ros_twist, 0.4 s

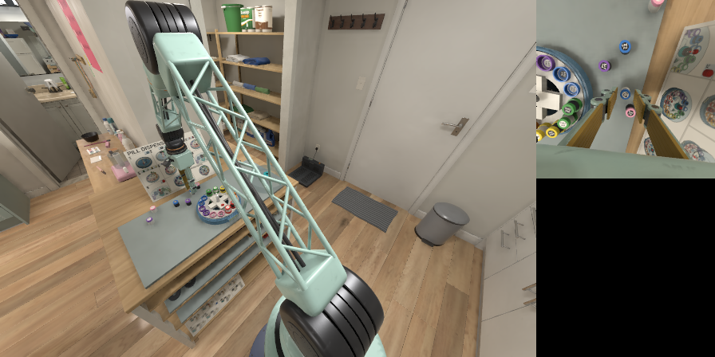R 884 -62 65, 0 0 -100, 99 11 0, 42. Base. Camera 41 150 746, 55 -54 -64, -70 -71 0

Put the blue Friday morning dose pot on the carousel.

twist: {linear: {x: 0.000, y: 0.000, z: -0.022}, angular: {x: 0.00, y: 0.00, z: 0.00}}
gripper: {position: 0.042}
cmd_vel: {linear: {x: 0.000, y: 0.000}, angular: {z: 0.000}}
